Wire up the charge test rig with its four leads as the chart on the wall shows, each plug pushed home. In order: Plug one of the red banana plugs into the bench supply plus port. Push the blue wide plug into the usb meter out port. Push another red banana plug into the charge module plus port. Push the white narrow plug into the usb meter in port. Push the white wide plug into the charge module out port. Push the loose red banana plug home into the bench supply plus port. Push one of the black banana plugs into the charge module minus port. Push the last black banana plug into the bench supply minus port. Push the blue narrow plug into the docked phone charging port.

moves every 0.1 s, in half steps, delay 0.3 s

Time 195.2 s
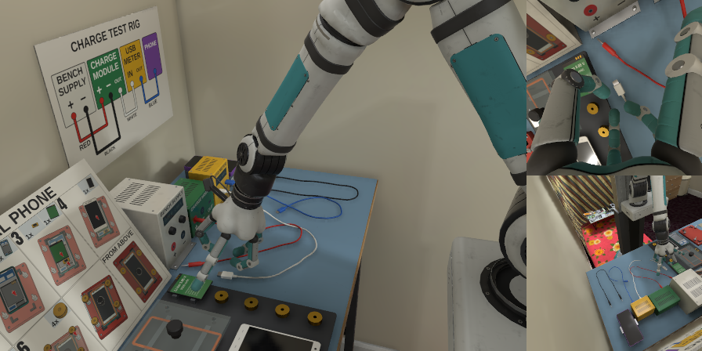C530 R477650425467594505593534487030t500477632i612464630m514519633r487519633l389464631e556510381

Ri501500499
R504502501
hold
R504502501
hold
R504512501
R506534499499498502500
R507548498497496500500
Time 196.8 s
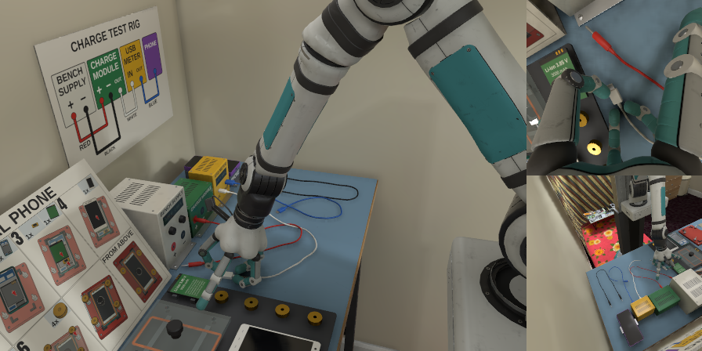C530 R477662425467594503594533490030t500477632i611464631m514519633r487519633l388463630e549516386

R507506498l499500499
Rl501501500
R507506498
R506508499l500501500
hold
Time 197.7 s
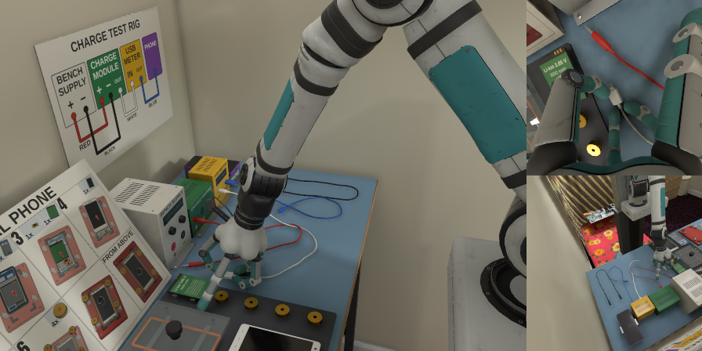C530 R477662425467594503594533490030t500477632i611464631m514518632r487519633l391465632e549516386

Rt500503500m498498500r502497500l496499496
R506508499t500505500m497497500r503496500l497499497
Rm497497500
R504508498t500504500m497497500r503496500
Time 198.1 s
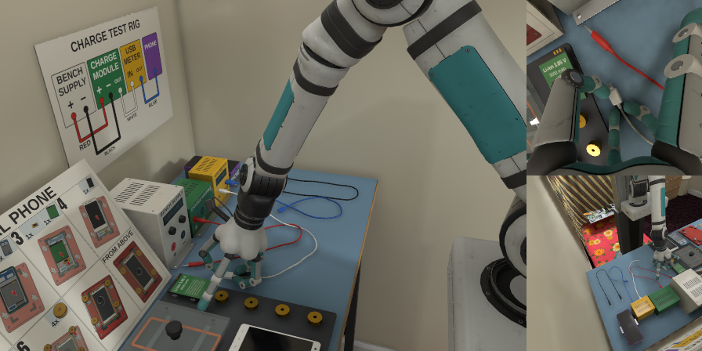C530 R477662425467594503594533490030t500477632i611464631m513518632r486518632l390464632e549516386

Rt500504500m497497500r503496500
Rt500504500m497497500r503496500
Rt500504500m497497500r503496500
Rt500505500m497497500r503496500
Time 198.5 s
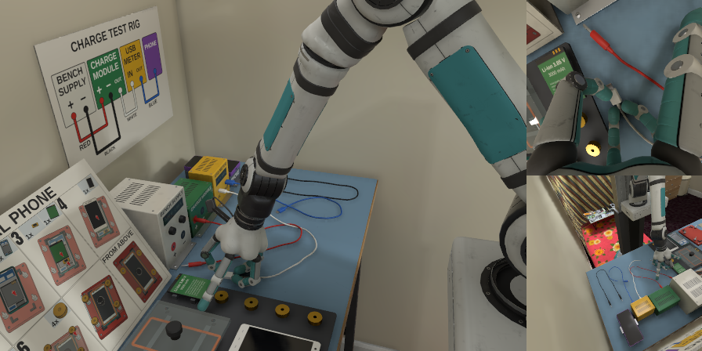C530 R477663425467594503594533490021t500482632i611464631m511515632r489514633l389464631e549517386

Rt500505500m500501500r501501499
Rt500505500
Rt500505500r500502499
Rt500504501
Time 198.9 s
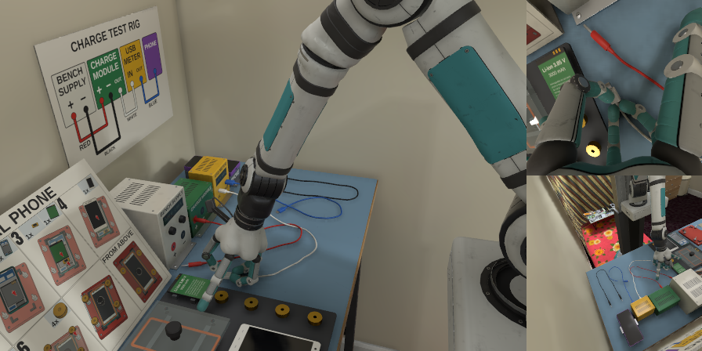C530 R477663425467594503594533490011t500487632i611464631m509512633r491510633l389464631e549517386

hold
Rt500501499i501500499m498497498r503497498l499500499
Rt500503496i498501502m496494496r505494496l502501502
Rt500506494i495502505m494492494r506493494l505502504
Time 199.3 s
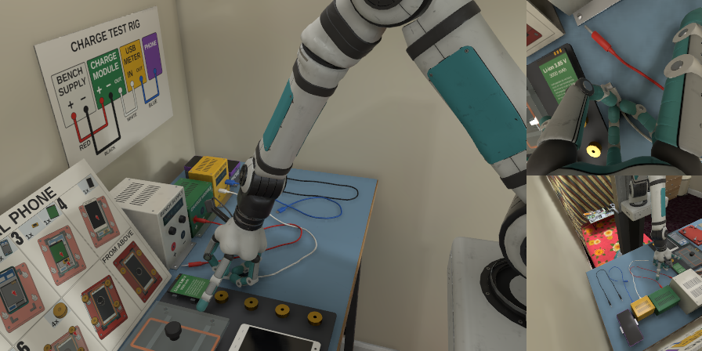C530 R477663425467594503594533490010t500493632i611464631m510513633r491512633l389464631e549517386

Rt500505495i493502506l508503506
Rt500504497i493502506r506496495l508503507
R508508499i494502504l505502504
Ri496501503l501500501
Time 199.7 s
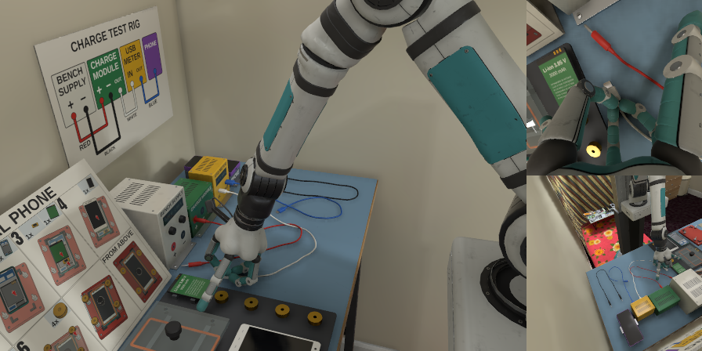C530 R477663425467594503594533490003t500497628i609465633m510510631r491508631l390464632e549517386

R507506498i496501502
Ri495501503l501500501
Ri497501502
Ri495502503
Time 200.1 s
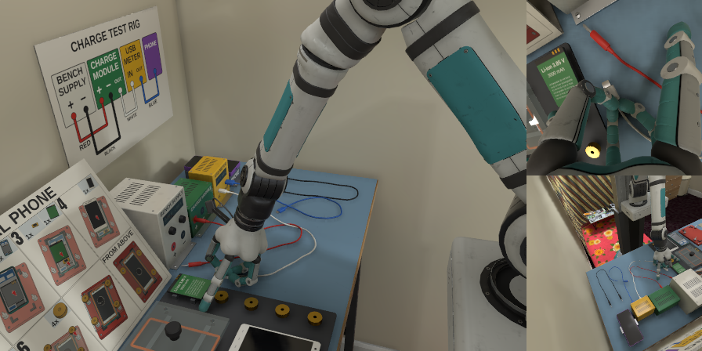C530 R477663425467594504594533490002t500497628i601467639m510509631r491508631l399467639e549517386

hold
Ri497501501
Ri498501501
Ri498501501
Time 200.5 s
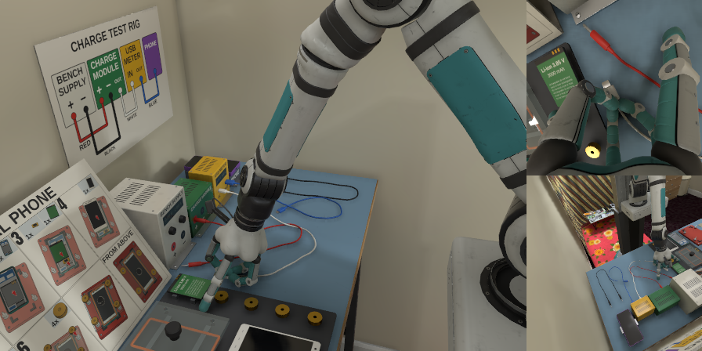C530 R477663425467594504594533490002t500498628i596469642m510509631r491508631l400468640e549517386

Ri496501502
Ri497501501
hold
Ri498500500
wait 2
R507502498500500503500
R507496498
R506490499500500503500
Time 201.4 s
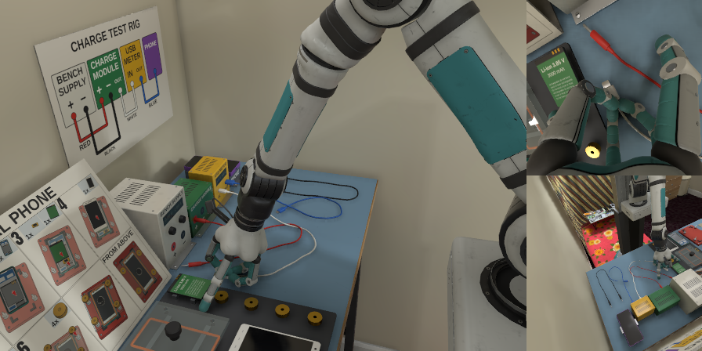C530 R477663425467594504594533490002t500498628i589471645m510509631r491508631l400468640e549517386

R506482499m494496496
R506474499
R504466498
R503460500m494496495r507495495
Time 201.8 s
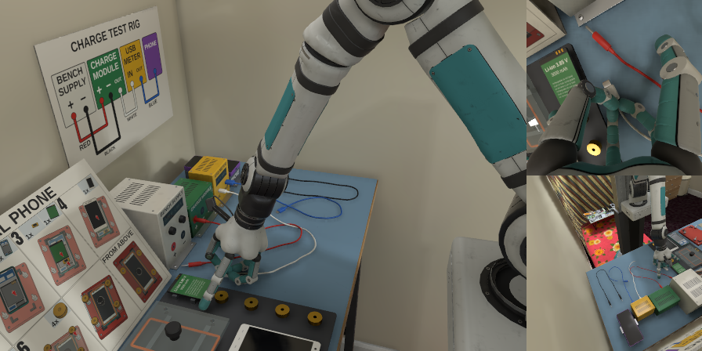C530 R477661425466594504594534490002t500498628i589471645m510509631r491508631l400468640e550516386

R504458501499500502500t500504498
R504458501
R504470501
R506488499t500504497m493495495
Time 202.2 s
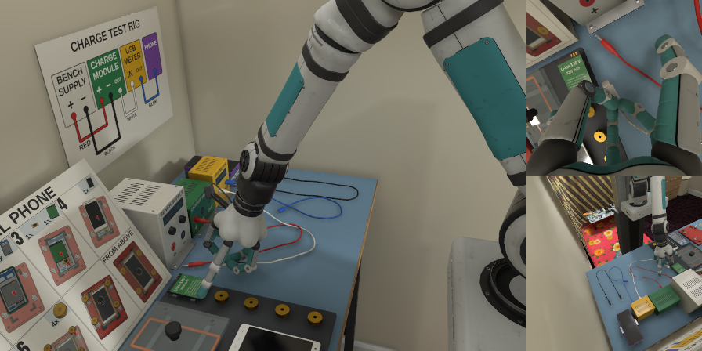C530 R477653424466594504593534490002t500498628i589471645m509508631r491508631l400468640e554512382

hold
hold
hold
Rt500505497i497501501r505496497l499500499
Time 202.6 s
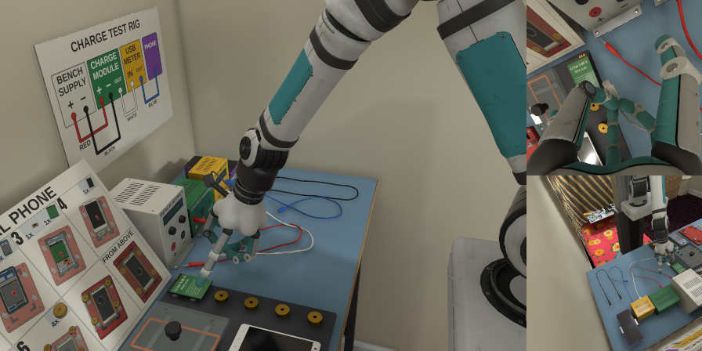C530 R477647425466594504593535490002t500498629i589471645m509509632r491508632l400468640e558509380

Ri491503504
Rl508503505
Ri491503503r505496496
Rt500504496i491503503l509503505
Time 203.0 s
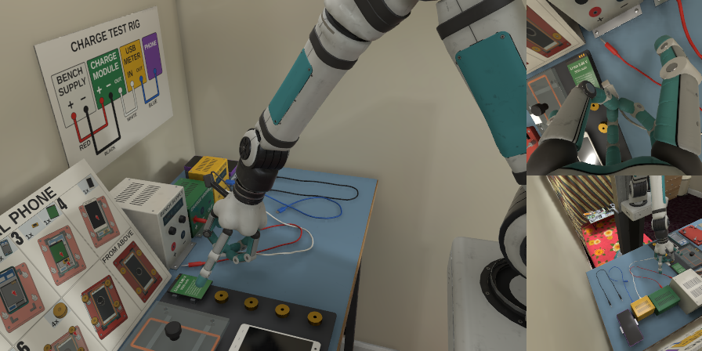C530 R477648425466594504593535490002t500498629i587471645m509509632r491508632l400468640e558509380

R503500500i491503503l509503505
Ri491503502l509503504
Ri491503502r504497497l509503504
Ri491503502l509503504
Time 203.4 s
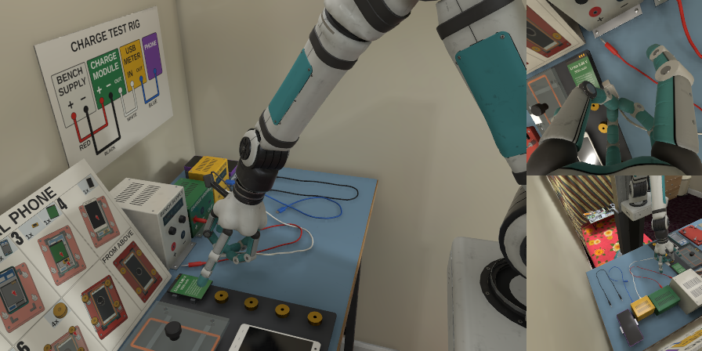C530 R477648425466594504593535490002t500498629i576475649m509509633r491508632l409471645e558509380

Ri491503501l509503503
Ri491503501l509503503
Ri491503501l509503503
R506500502i491503500r503498498l509503502
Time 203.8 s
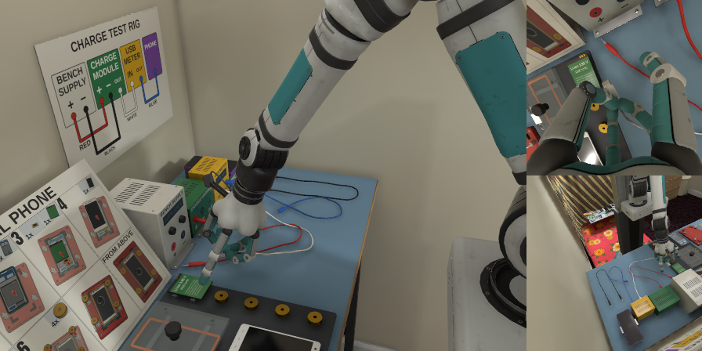C530 R477647425466594504593535490002t500498629i566478652m509509633r491508632l419474650e557509380

R512498517500504503500
R520494537500508503500
R528490560500512503500
R533486579499514504500
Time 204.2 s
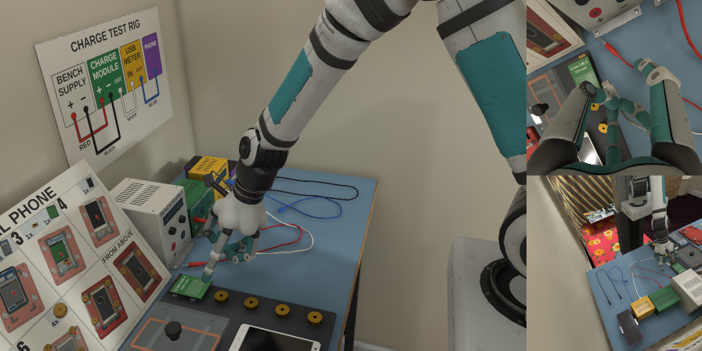C530 R477647425465594504593535490002t500498629i555482653m509509633r491508632l430477653e558509380

R534488592501516506500
R530492597501516506500
R522500598501514506500
R512510601501512506500
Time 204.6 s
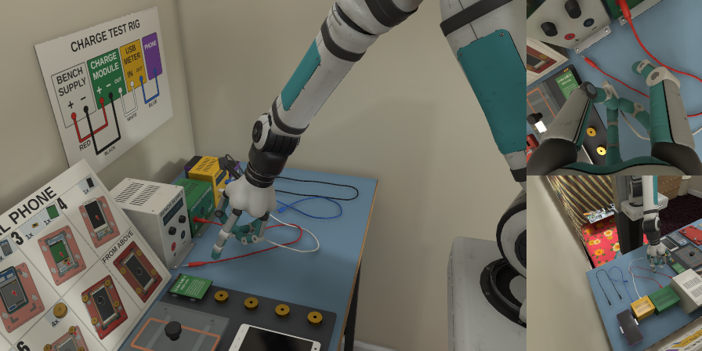C530 R483644440464593508591537481002t500498629i553482652m509508632r491508632l432478653e561509383

R499520599501508506500
R489528592501506506500
R476532572504502505500
R467532548
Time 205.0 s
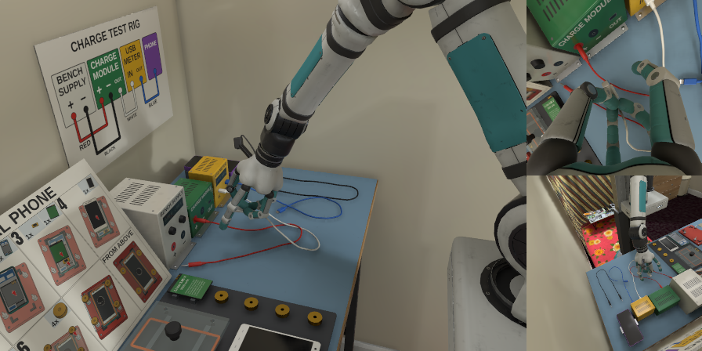C530 R486645462461591512587541472002t500498629i553482652m509508632r491508632l432478653e561513393

R467526525503498502500
R473520510
R486510502500498503500
R496504499
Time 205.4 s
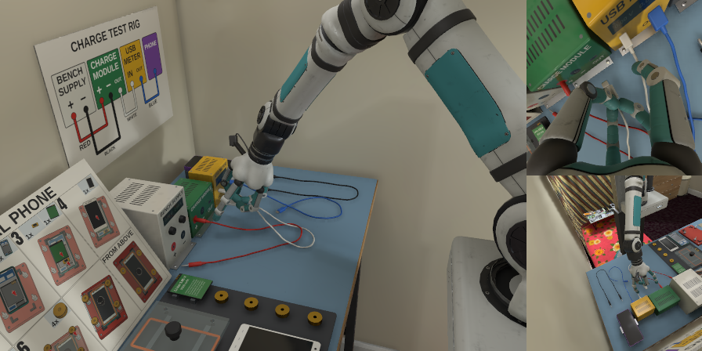C530 R479652477459590513585543471002t500498629i553483652m509508632r491508632l432478653e556523404

hold
R501502498502498501500
hold
hold
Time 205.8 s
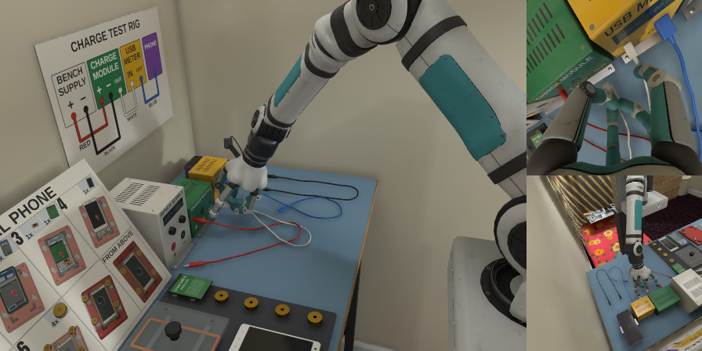C530 R477653478458590514585544472001t500499629i552489652m509508632r491508632l432478653e554527406

Ri499495499l497499498
Ri489498499l510503501
Rl510503501
Ri490499499
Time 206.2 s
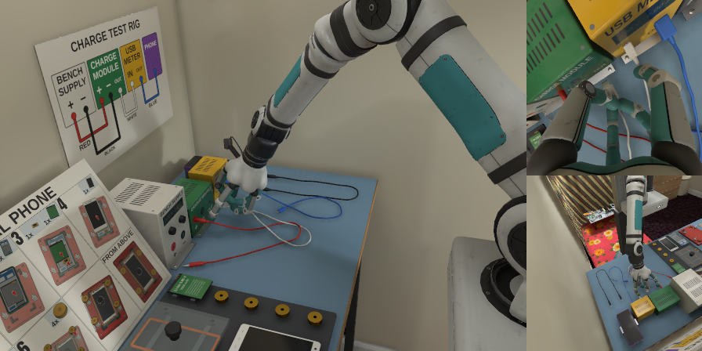C530 R477654478458590514585544472001t500499629i552489652m509508632r491508632l432478653e554527406

R504500495499498502500i491502499l509503501
R505500496i492502499m495496495l509503500
Ri493502499l509503500
Ri493502499l509503500
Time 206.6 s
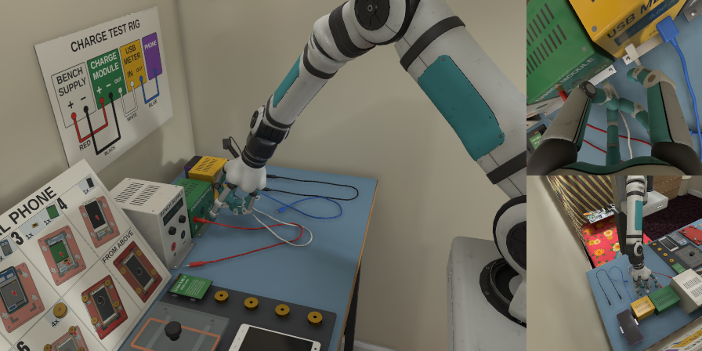C530 R476654478458590514585544473001t500499629i541487651m509508632r491508632l441481654e554527406

hold
hold
hold
hold
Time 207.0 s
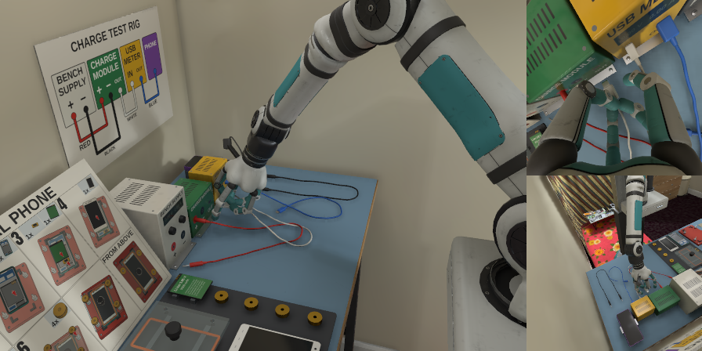C530 R476654478458590514585544473001t500499629i532489650m509508632r491508632l452484654e554527406

R504500495
hold
hold
Ri493502499l509503499
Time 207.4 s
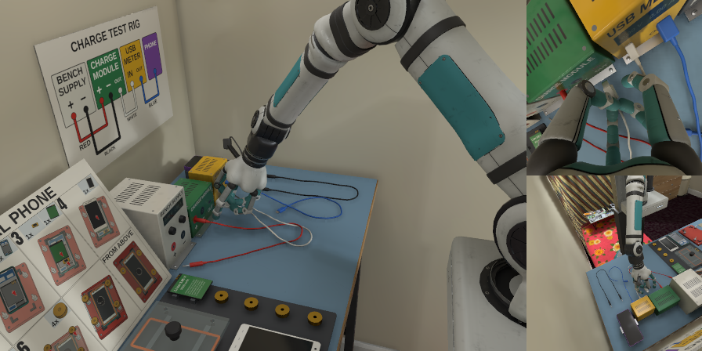C530 R476654478458590513585544473000t500500628i530490649m509508632r491508632l454485654e554527406

hold
Ri492503498l496499499
Ri493502498l509503498
Rl509503498
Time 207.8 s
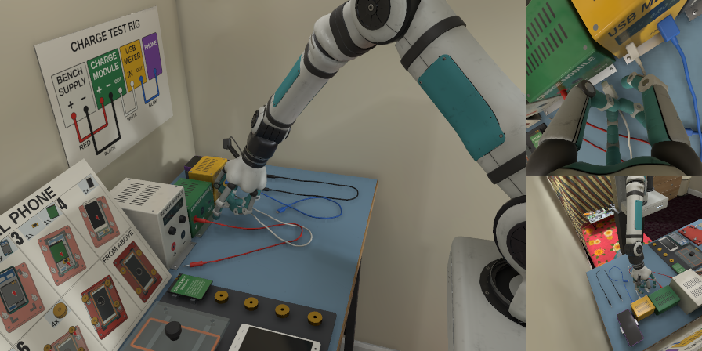C530 R476653477458590513585544473000t500500627i528491649m509508632r491508632l458486654e554527406

Ri497501499l509503498
Rl509503498
Rl509503497
Rl509503497
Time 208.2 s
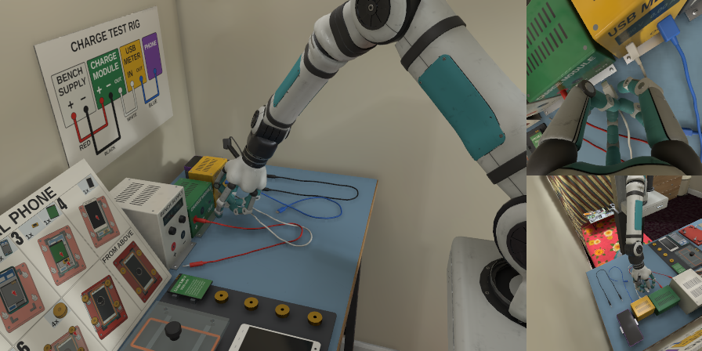C530 R476653477458590513585544473000t500500627i520493647m509508632r491508632l466489652e554527406

Rl508502497
Rl506502497
hold
hold
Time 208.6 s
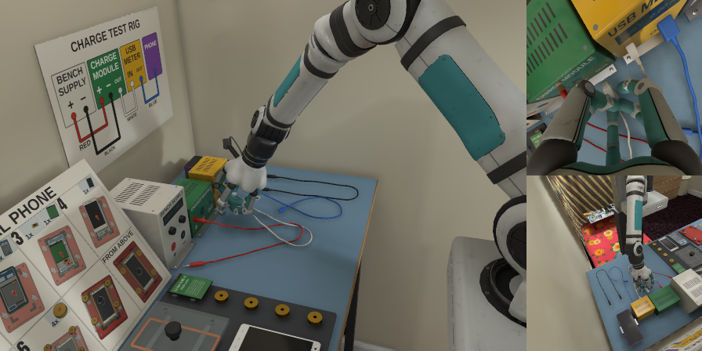C530 R476653477458590513585544473000t500500627i520494647m509508632r491508632l476492649e554527406

R498502499495500506500
R493504502492498511500
R491504506492498514500
R489502504492498514500
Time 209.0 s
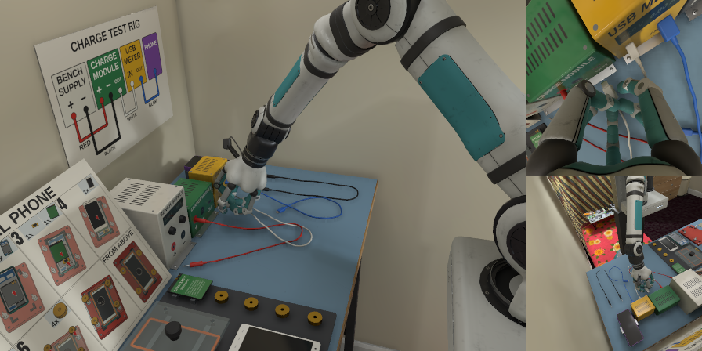C530 R476653477457589513585545473000t500500627i520494647m509508632r491508632l480494647e554527406

R490502503494500511500
R493502502
hold
R502500497
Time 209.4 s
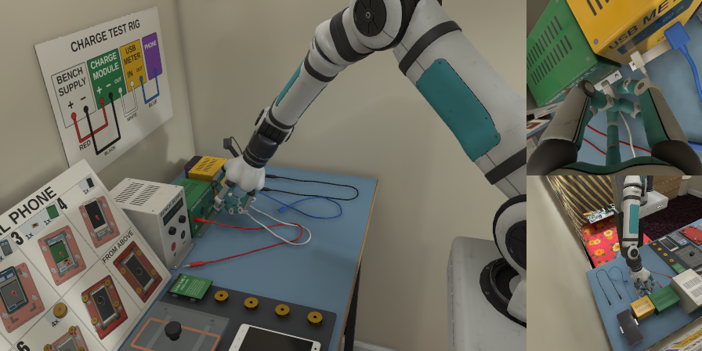C530 R473654479449586507581551471000t500500627i520494647m509508632r491508632l480494647e554530409

hold
hold
R501500498497502500500
R498500499497504500500
R498500499
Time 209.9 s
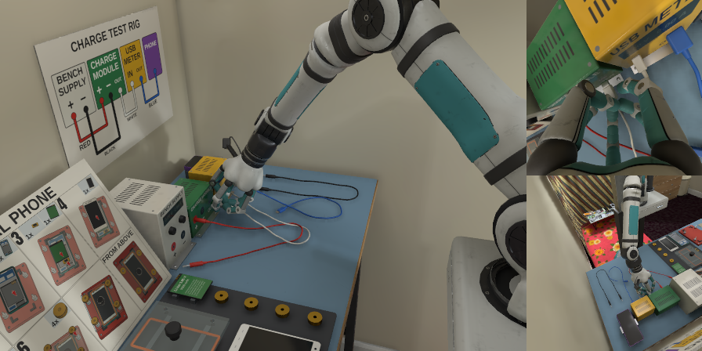C530 R472654479448585507580552470000t500500627i520494647m509508632r491508632l480494647e554531410

R500500497499500502500
R500500497
hold
R500500497500502503500
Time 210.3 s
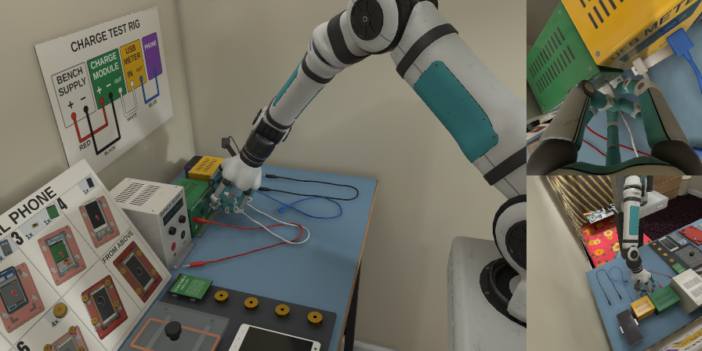C530 R471654480448585507580551468000t500500627i520494647m509508632r491508632l480494647e553531410

R500500497502502504500
R500500497504500505500
R498498499502502507500
R498498499501502506500
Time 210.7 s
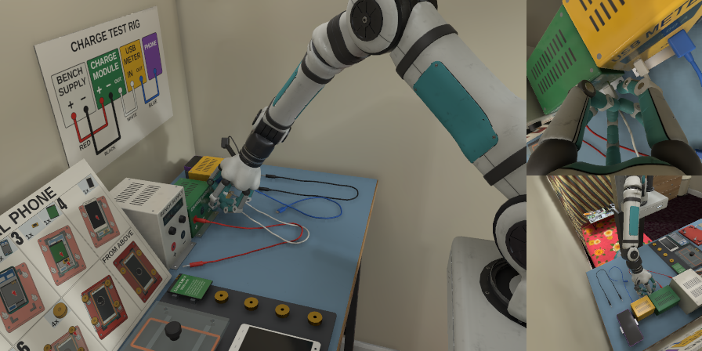C530 R470654480447584507579552467000t500500627i520494647m509508632r491508632l480494647e553531410

R498500499501500506500
Rm496496496
hold
hold
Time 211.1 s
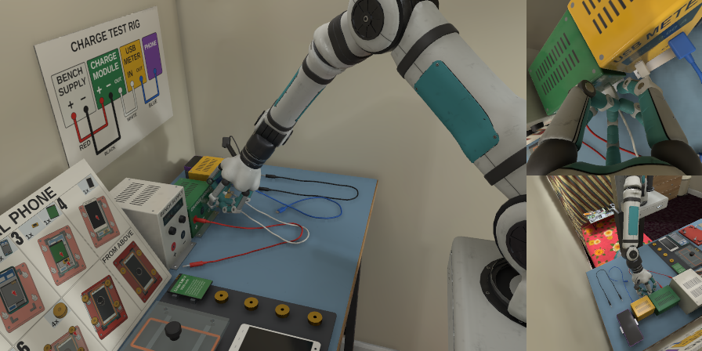C530 R469653480444582509576555467001t500500627i520494647m509509632r491508633l480494647e553531410

R497502498500502503500
R496502499502502507500
R494500498502502507500
R493500500
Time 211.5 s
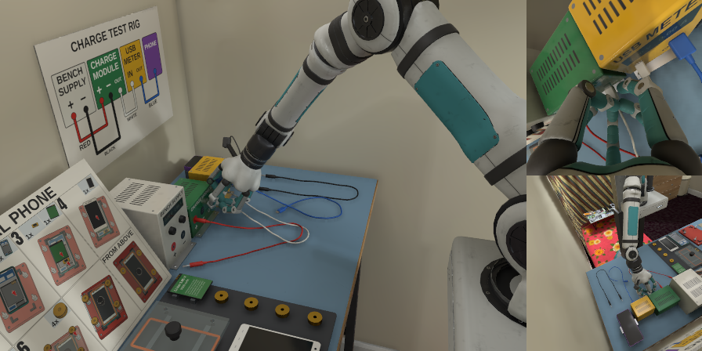C530 R469653480443582509576556467001t500500627i520494647m509509632r491509633l480494647e554531410

R493500500500500503500
hold
hold
hold
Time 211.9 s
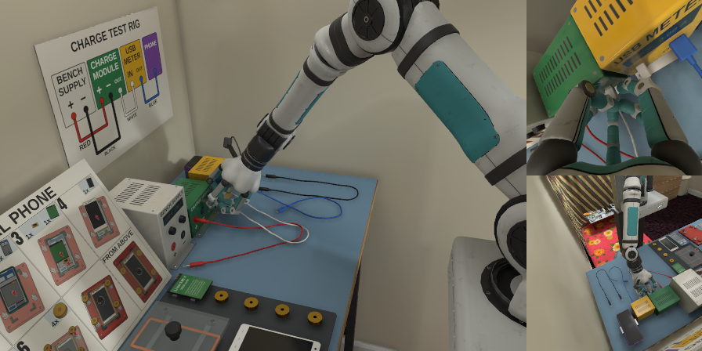C530 R468653480441580511574559467003t500501627i520494647m509510632r490509633l480494647e553531410

R497500498
R496498499
R493500500
R493500500
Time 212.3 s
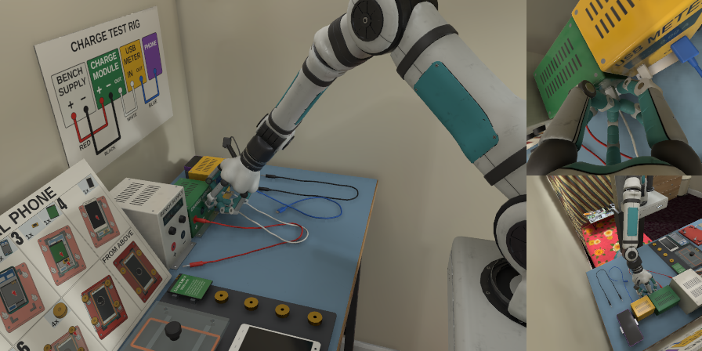C530 R468653480440580511573559467002t500501627i520494647m509510632r491509633l480494647e553531410

R491500498
hold
hold
R491500498
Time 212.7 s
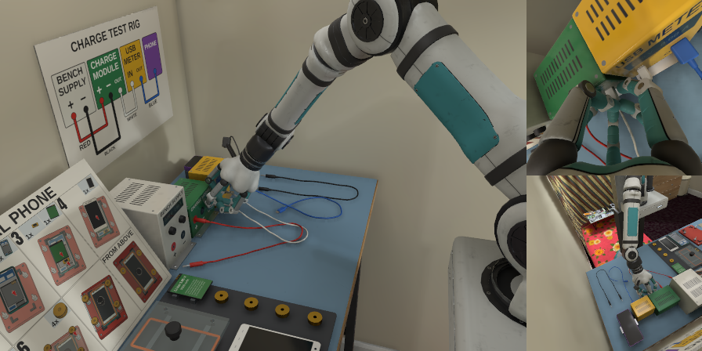C530 R467653481441580511573559467003t500501627i520494647m509510632r491510632l480494647e553532410

R490502500
R487502500
hold
R486500499
hold
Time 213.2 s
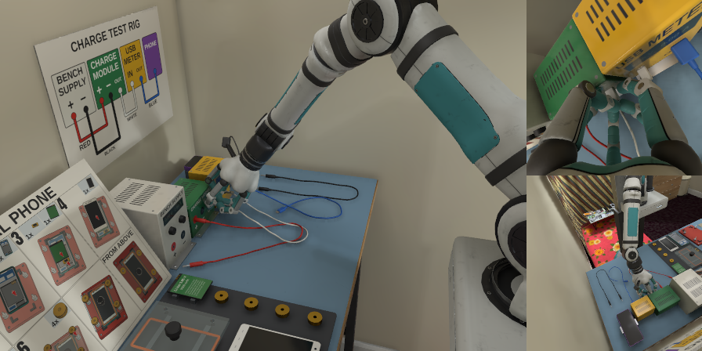C530 R467653481441580511573559466004t500501626i520494647m510510631r491510632l480494647e553532410

hold
R494500498
R500500497
R506502495
R510500493
R509500494
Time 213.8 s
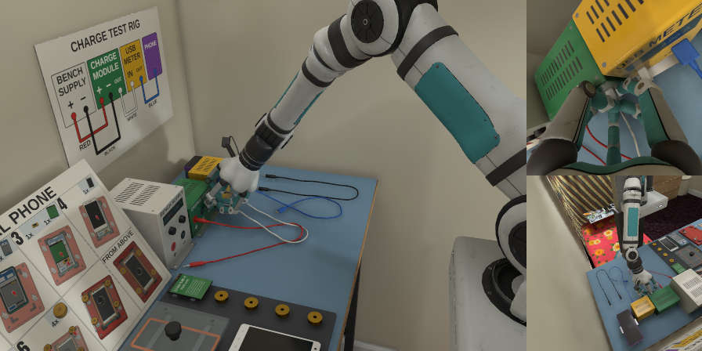C530 R467653481441580511573559466004t500502626i520494647m510511631r491511632l480494647e553532410

hold
hold
hold
hold
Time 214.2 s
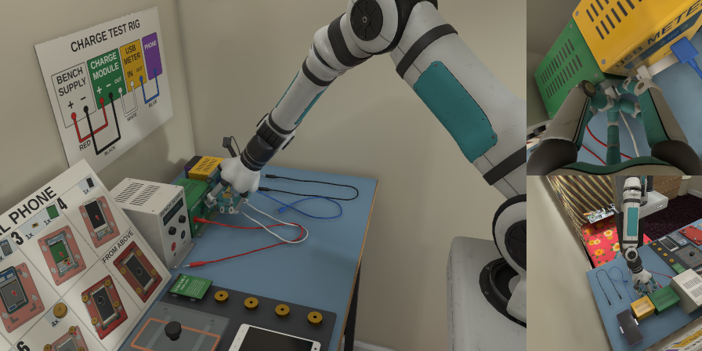C530 R468653481440579511573560467001t500501627i520494647m509509632r491509633l480494647e553531410

R506502495
hold
hold
hold
R504502495502500501500
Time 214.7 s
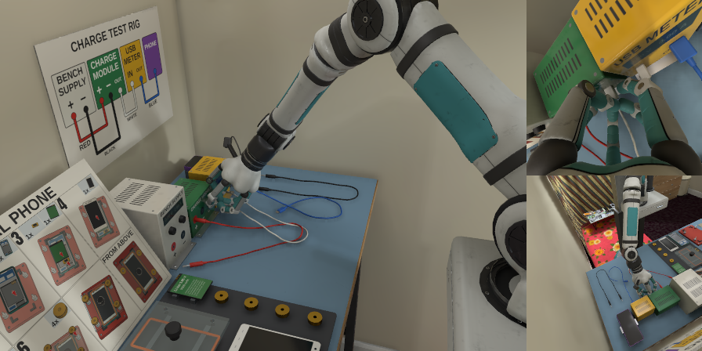C530 R468653481440579511573560467001t500500627i520494647m509508632r491508633l480494647e554531410

hold
hold
hold
hold
hold
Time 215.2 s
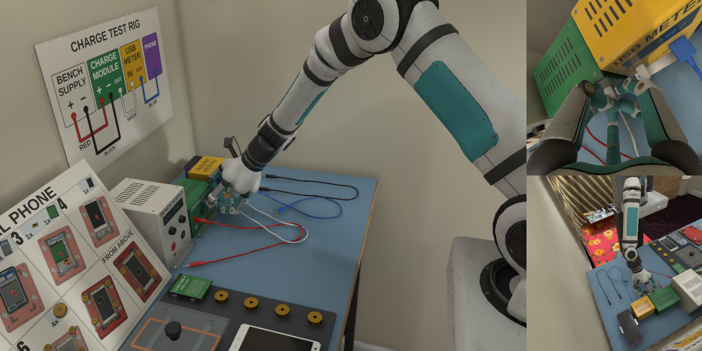C530 R468653481440579512573560467001t500500627i520494647m509508632r491508633l480494647e554531410

R501502496
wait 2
Ri504499500m506508503r507494500l497499500
Rm505508499r497508507
Rm508514507r496509507l497499500
Rm506512508r494512508
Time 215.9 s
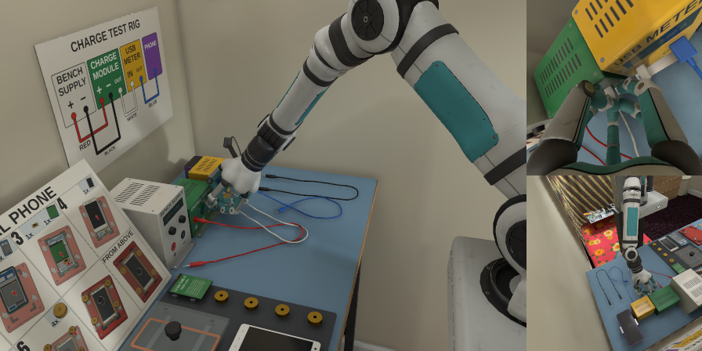C530 R468653481440579512573560467001t500500627i520494647m509509632r491509633l480494647e554531410

Rm500503505r495508506
Rm498499503r496506505
Rm497497503r497504504
hold
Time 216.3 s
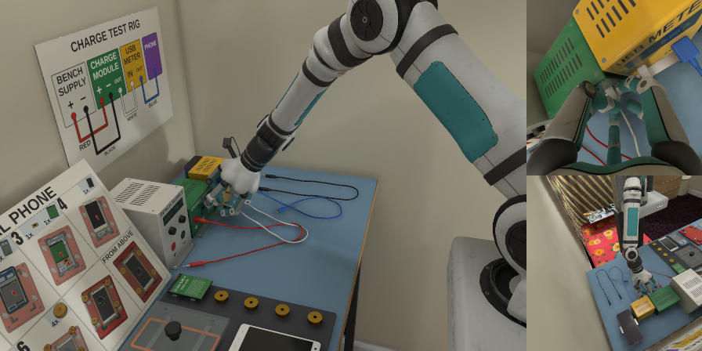C530 R468654480440579512573560467019t500502626i523493647m517522639r487518642l477493646e553531410

Rm500500504
Rm502502504
Rm502503504
hold
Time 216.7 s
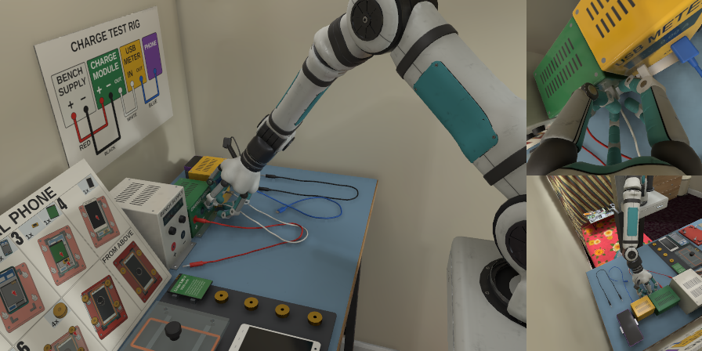C530 R468653480440579512573560467021t500502625i523492647m514520642r484523646l477493646e553531410

R506498495
R512490494
R519478494
R530466493
R541460488
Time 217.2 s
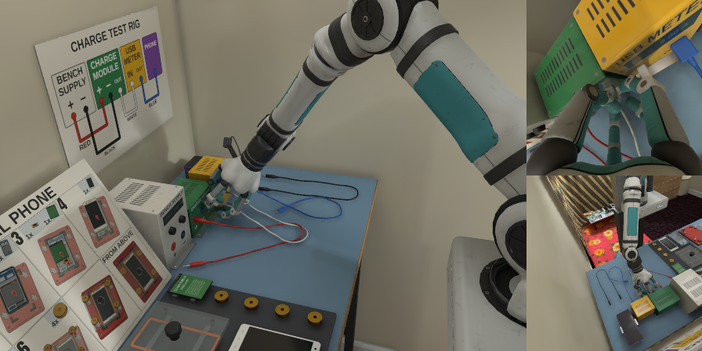C530 R468653480440579512573560467024t500502625i523492647m517523647r483523646l477493646e554531410

R549462484
R552472484
R536486489
R515496494
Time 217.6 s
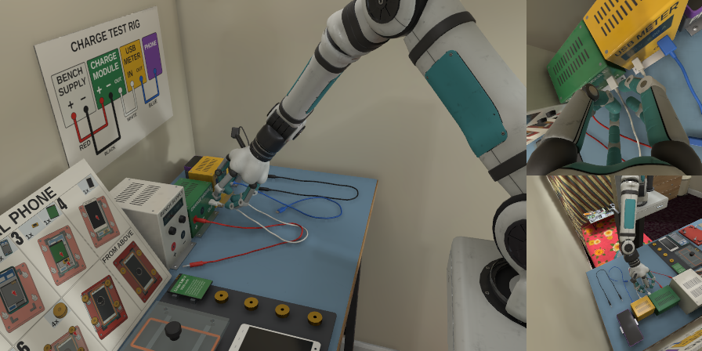C530 R475645479440579512573560467024t500503625i523492647m517523647r483523646l477493646e558525407

hold
hold
R507500478500496497500t500484506i562480500m507510496r493510496l437479500
R511496456502488491500t500475507i589471482m505507492r495507492l410471483
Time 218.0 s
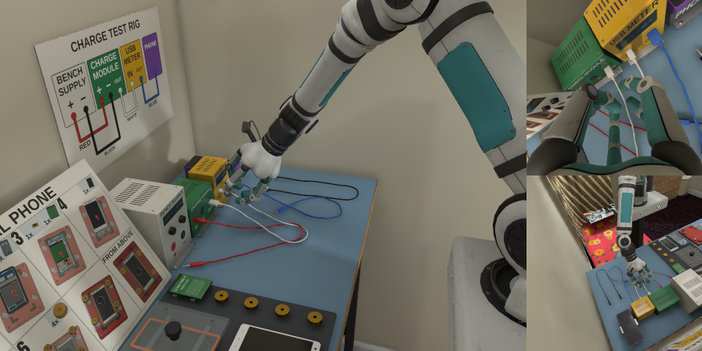C530 R480642477440579512573560467024t500503625i523492647m517523647r483523646l477493646e562520404

R512494430504478485500m502503489r498503489
R511496411507470480500m497496490r502496490
R506512402509462474500i515495489m495493494r505493494
R498528402507458473500m494492497r506492497
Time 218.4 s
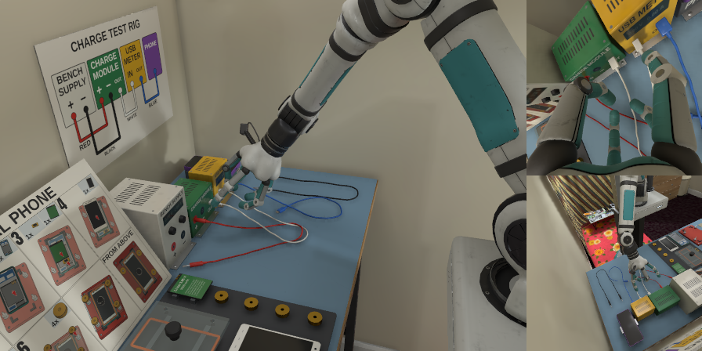C530 R481642471443582509577557472041t500485631i587472646m521528641r480529641l412471646e562519402

R490538416506460475500t500498500m496494499r504495499l498499498
R488538432505466479500t500501500m498498499
R491532451502476487500t500503498i499500501m499499498r501499498l500500499
R496524465498488493500t500501500m499498500r501499500l500500499
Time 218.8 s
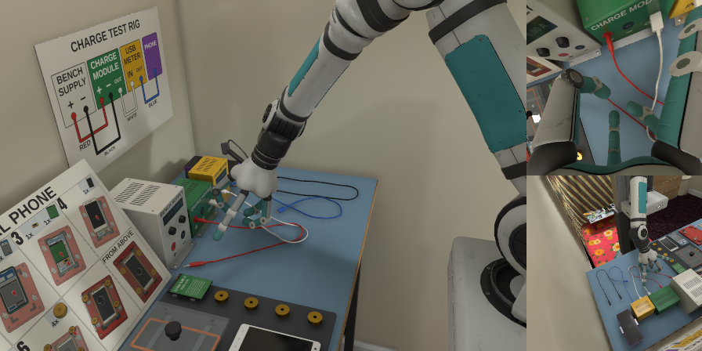C530 R481645450458591500591542499034t500478632i613463629m515521633r485521633l388464630e560514393

R500514480t500501499m499498499r502498499
Rt500504497i497501503m497495497r503495497l501500500
Rt500499500i500500499m500499500r501499500l496499496
Rl496499496
